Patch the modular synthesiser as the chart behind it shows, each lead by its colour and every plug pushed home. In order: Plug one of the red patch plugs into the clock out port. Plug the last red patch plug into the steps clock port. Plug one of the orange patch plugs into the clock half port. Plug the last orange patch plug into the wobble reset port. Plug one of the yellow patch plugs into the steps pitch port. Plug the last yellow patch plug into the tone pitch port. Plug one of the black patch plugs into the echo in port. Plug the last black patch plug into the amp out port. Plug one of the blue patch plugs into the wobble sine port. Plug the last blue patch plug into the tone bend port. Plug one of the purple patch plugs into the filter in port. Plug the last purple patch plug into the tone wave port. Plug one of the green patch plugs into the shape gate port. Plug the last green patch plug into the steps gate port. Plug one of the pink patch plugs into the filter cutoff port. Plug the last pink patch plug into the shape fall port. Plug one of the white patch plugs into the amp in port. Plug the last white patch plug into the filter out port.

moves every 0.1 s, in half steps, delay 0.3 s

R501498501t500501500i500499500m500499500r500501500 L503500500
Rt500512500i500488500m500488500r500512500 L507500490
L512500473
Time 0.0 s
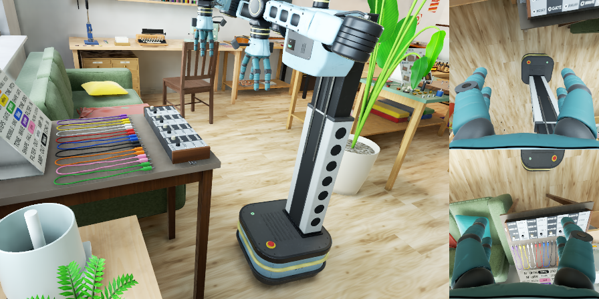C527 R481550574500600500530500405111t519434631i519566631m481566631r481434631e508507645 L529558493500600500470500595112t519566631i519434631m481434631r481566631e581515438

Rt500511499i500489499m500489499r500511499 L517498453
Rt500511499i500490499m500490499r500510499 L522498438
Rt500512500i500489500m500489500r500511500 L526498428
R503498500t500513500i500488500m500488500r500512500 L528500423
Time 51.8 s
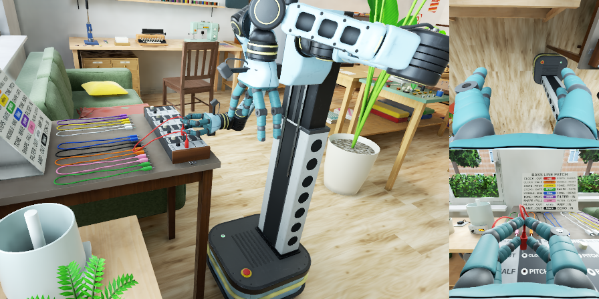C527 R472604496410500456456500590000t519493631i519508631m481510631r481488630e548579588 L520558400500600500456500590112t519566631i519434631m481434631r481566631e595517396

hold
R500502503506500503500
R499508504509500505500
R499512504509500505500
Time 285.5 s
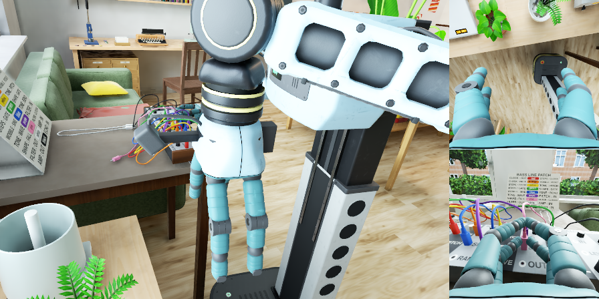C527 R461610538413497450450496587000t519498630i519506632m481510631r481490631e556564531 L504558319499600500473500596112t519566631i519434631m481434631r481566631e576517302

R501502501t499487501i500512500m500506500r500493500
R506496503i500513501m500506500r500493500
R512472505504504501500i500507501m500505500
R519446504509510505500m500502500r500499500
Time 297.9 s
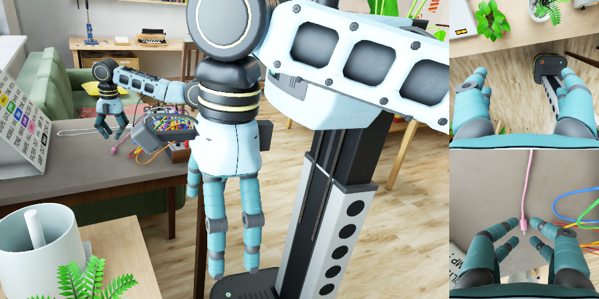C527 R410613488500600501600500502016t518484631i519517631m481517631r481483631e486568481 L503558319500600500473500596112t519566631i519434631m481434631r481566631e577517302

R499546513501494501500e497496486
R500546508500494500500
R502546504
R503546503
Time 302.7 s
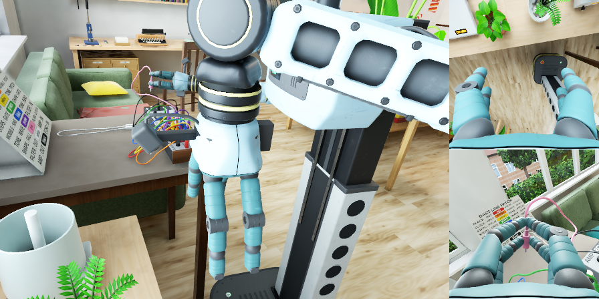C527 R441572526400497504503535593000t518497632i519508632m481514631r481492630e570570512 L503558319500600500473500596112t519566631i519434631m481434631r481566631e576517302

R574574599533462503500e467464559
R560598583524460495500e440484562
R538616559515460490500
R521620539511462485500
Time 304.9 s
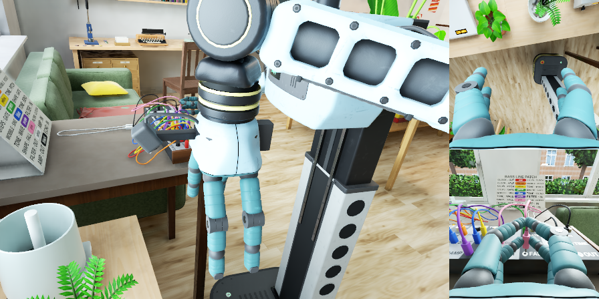C527 R463606553410497457457497590000t518497632i519508632m481514631r481492630e554559535 L503558319500600500473500596112t519566631i519434631m481434631r481566631e576517302

R501512501
hold
hold
hold
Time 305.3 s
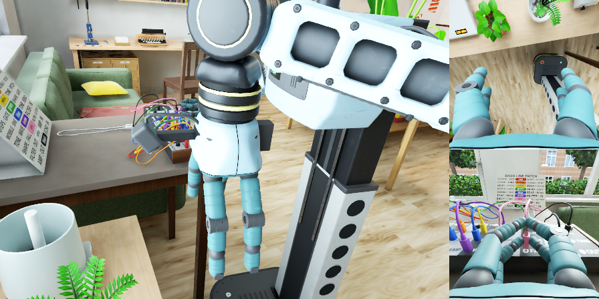C527 R463608553410497457457497590000t518497632i519508632m481514631r481492630e553561534 L503558319500600500473500596112t519566631i519434631m481434631r481566631e576517302

R497506500t500520488i500471482m500472485r500525485
R496508499t500516491i500477487m500478490r500519490
R496508499t500513493i500481490m500483493r500515493
Rt500511495i500484493m500486495r500512495
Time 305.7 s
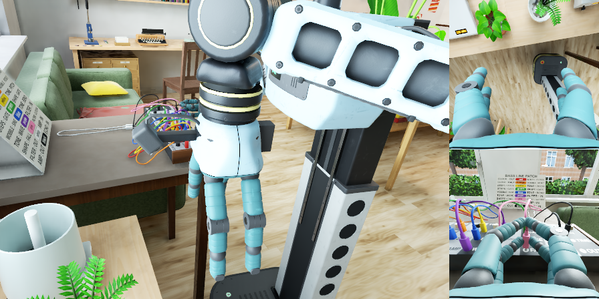C527 R463609553410497457457497590000t518497632i519508632m481514631r481492630e552561534 L504558319500600500473500596112t519566631i519434631m481434631r481566631e576517302

Rt500509495i500487494m500488495r500509496
Rt500508496i500488495m500490496r500508497
Rt500507497i500490496m500491497r500507498
Rm500492497r500506498
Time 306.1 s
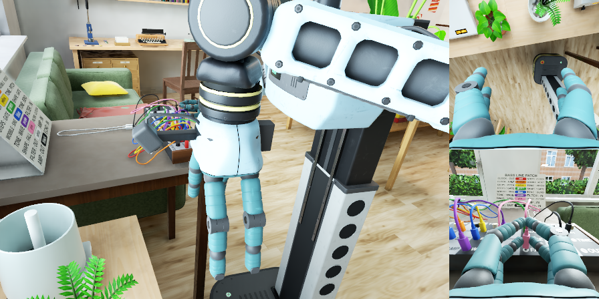C527 R463609553410497457457497590000t518497632i519508632m481515631r481492630e552561534 L504558319500600500473500596112t519566631i519434631m481434631r481566631e576517302

Rt500515492i500477488m500478490r500519490
Rt500527481i500461470m500461474r500536473
Rt501537467i500451447m500450453r500547452
R497506500i500451446m500451452r500546451
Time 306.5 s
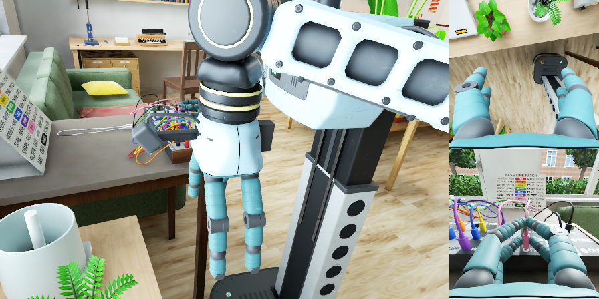C527 R463609553410497457457497590000t518497632i519508632m481515631r481491631e552561534 L504558319500600500473500596112t519566631i519434631m481434631r481566631e576517302

R497508500
R497512500
R499518499
R497522500t500534470
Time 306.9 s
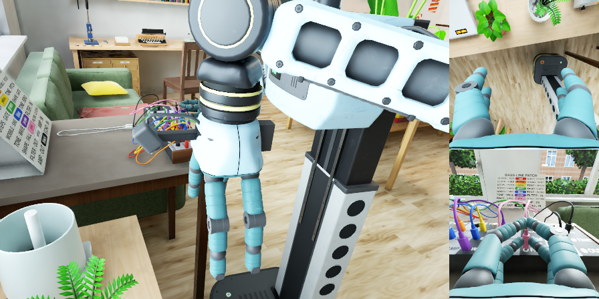C527 R463609553410497457457497590000t519500630i519508632m481513631r481493630e552562534 L504558319500600500473500596112t519566631i519434631m481434631r481566631e576517302

R499526501
R497528500
R497528500
Rr500545452
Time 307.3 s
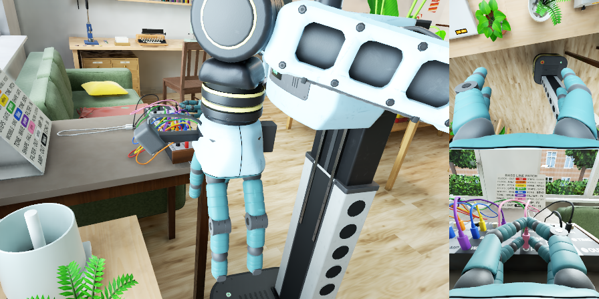C527 R463610553410496457457497590000t519500630i519508632m481513631r481493630e551562534 L504558319499600500473500596112t519566631i519434631m481434631r481566631e576517302

hold
hold
hold
R499518501
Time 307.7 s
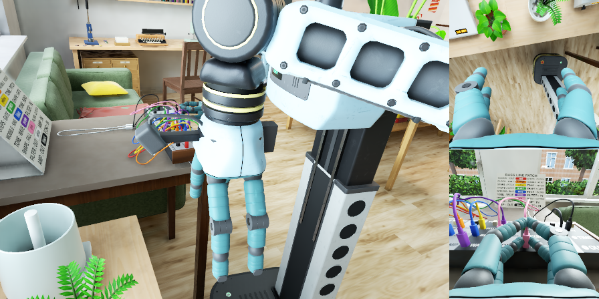C527 R463611553410496457457496590000t519500630i519508632m481514631r481493630e549563534 L504558319499600500473500596112t519566631i519434631m481434631r481566631e576517302

R500518503
hold
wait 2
R500516503500500497500m500452453r500545453
R500512503500500500500t500525480i500458463m500458468r500538468
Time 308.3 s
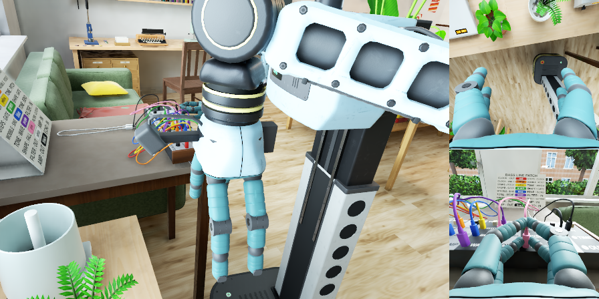C527 R463611553410496457457496590000t519500630i519508632m481513631r481493630e549563534 L504558319499600500473500596112t519566631i519434631m481434631r481566631e576517302

R501510501t500503495i500483488m500480490r500514491
R501508501t500486501i500506499m500500499r500493501
R503506503t500485501i500510499m500503500r500490501
R506496503501500499500i500512501m500503501r500490502
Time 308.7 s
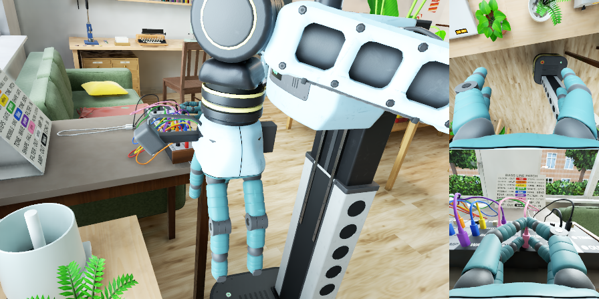C527 R463611553410495457457496590000t519499630i519508632m481514631r481493630e549563534 L504558319499600500473500596112t519566631i519434631m481434631r481566631e576517302

R513470504504502501500m500503501r500494501
R520442502509508503500i500503500m500501500r500498500
R514410491517520511500i500499500r500501500e603462484
R501388476526534516500e622466457
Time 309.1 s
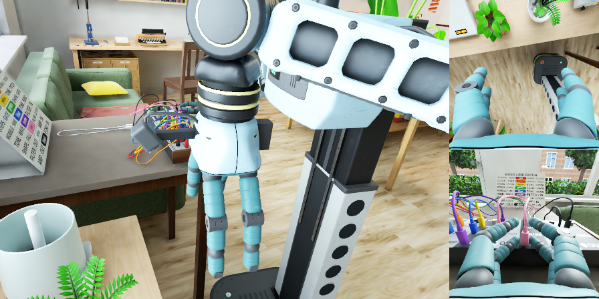C527 R463612554410496457457496590016t519484631i519516631m481516631r481483631e550563533 L503557320500600500473500596112t519566631i519434631m481434631r481566631e576517302

R477382451529546516500e618484432
R458392431526550510500e596504414
R439420413518550501500e565526410
R427444402511548494500e534544414
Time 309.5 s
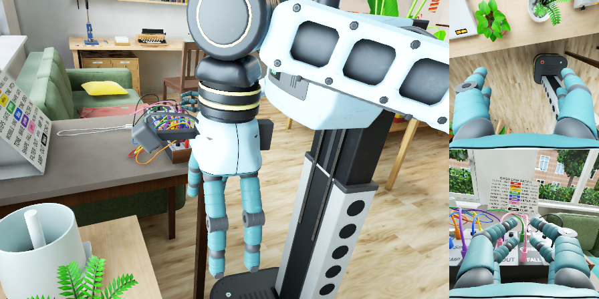C527 R464598552405495468469485594017t519483631i519517631m481517631r481483631e564558532 L503557319500600500473500596112t519566631i519434631m481434631r481566631e576517302

R418464400505544483500
R416476397501540476500
R411484396499534466500
R408488393496530461500
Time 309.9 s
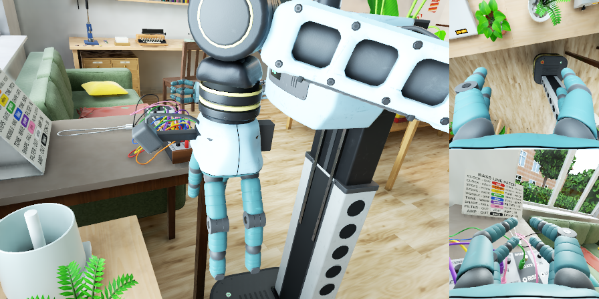C527 R454585538400498496496474596017t519483631i519516631m481517631r481484631e577560518 L503558319500600500473500596112t519566631i519434631m481434631r481566631e576517302

R404490392494520451500e386556528
R404494392491512445500e350550547
R403502393492504438500e315534558
R404508397491496434500e294522543
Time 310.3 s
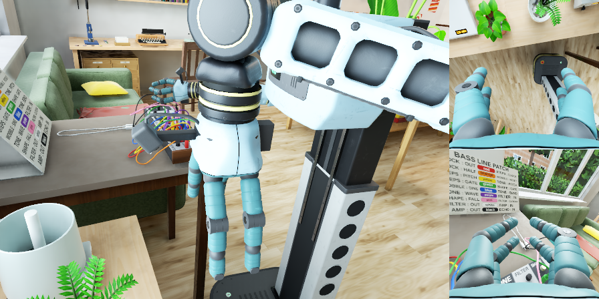C527 R439583521403517516511474596017t519483631i519516631m481517631r481484631e571570511 L503558319500600500473500596112t519566631i519434631m481434631r481566631e576517302

R410514406492490430500e287504523
R419520414490484428500e295488498
R428526425492482427500
R435532434490482428500
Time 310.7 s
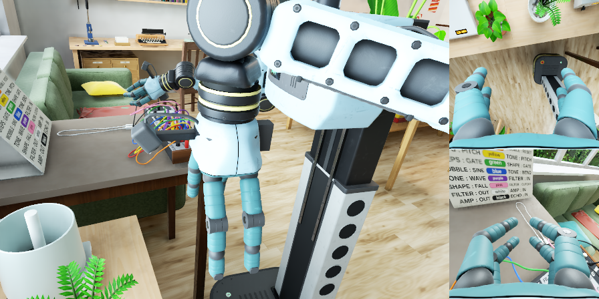C527 R422584503415549517505476597017t519483631i519516631m481517631r481484631e543578518 L503558319500600500473500596112t519566631i519434631m481434631r481566631e576517302

R446540447490482428500
R453546456489484430500
R461546466487486428500
R468544473489490432500
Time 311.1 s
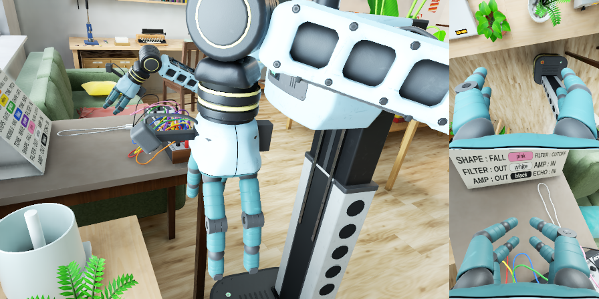C527 R410590490441580507487482598017t519483631i519516631m481517631r481484631e511575516 L503558319500600500473500596112t519566631i519434631m481434631r481566631e576517302

R474540475490492449500
R481536477495496470500
R488526483498498487500
hold
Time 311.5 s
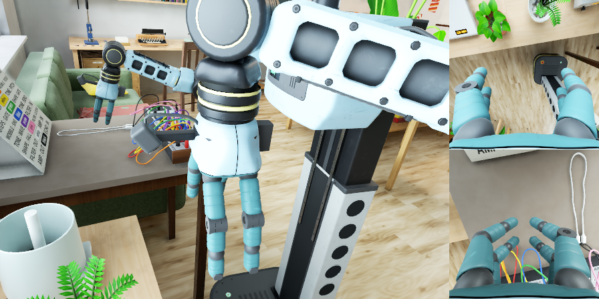C527 R404598484478598499475496597017t519483631i519516631m481517631r481484631e489567505 L503558319500600500473500596112t519566631i519434631m481434631r481566631e577517302

hold
hold
hold
R501500501 B499500500
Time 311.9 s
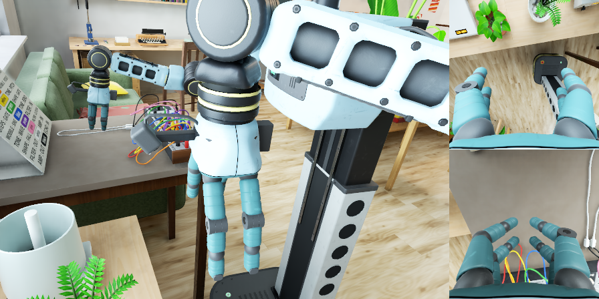C527 R402602481487599497473500596017t519483631i519516631m481517631r481484631e483562499 L503558319500600500473500596112t519566631i519434631m481434631r481566631e577517302

B491498500
B476496500
B460493500
B450491500
B447491500
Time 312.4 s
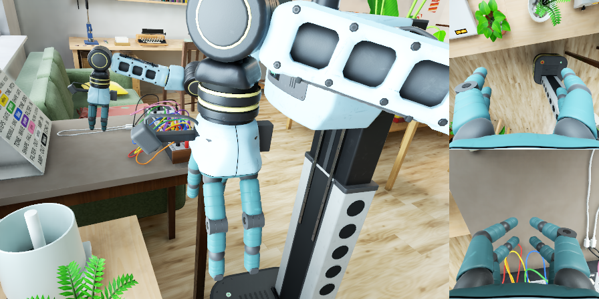C527 R402603481487599497474499596017t519483631i519516631m481517631r481484631e484562499 L503558319500600500473500596112t519566631i519434631m481434631r481566631e578517302

B452492500
B464494500
B481496500
B495495501
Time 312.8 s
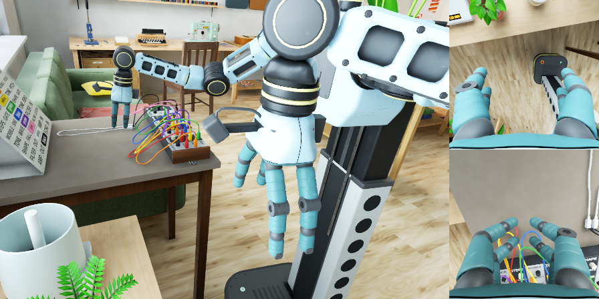C527 R420602490486599497474499596017t519483631i519516631m481517631r481484631e501562508 L522557328499600500473500596112t519566631i519434631m481434631r481566631e595517311

B501487504
B502475509
B501462514
B500452517
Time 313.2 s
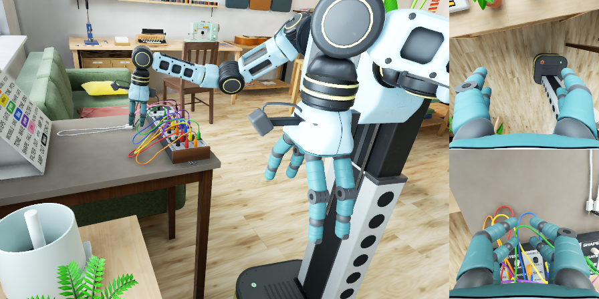C527 R429602495486599497474499596017t519483631i519516631m481517631r481484631e509562512 L531557333499600500473500596112t519566631i519434631m481434631r481566631e603517315

B499443520
B499437522
B500434523
B501433523
